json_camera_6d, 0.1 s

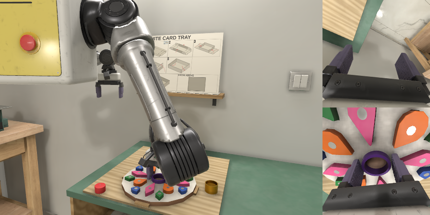R -8 263 813, -1 98 17, -93 -8 36, 63. L -244 -59 1016, -1 98 18, -100 -2 6, 94. Base. Camera 1290, 1 -98 -18
{"right": {"position": [-0.008, 0.263, 0.813], "rotation": [-0.368, 0.155, -0.917, -0.930, -0.076, 0.360], "gripper": 0.063}, "left": {"position": [-0.244, -0.059, 1.016], "rotation": [-0.059, 0.176, -0.983, -0.998, -0.023, 0.056], "gripper": 0.094}, "base": [0.000, 0.000, 0.000]}

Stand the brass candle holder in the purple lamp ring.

{"right": {"position": [-0.008, 0.251, 0.811], "rotation": [-0.367, 0.156, -0.917, -0.930, -0.076, 0.360], "gripper": 0.072}, "left": {"position": [-0.244, -0.059, 1.016], "rotation": [-0.059, 0.176, -0.983, -0.998, -0.023, 0.056], "gripper": 0.094}, "base": [0.000, 0.000, 0.000]}
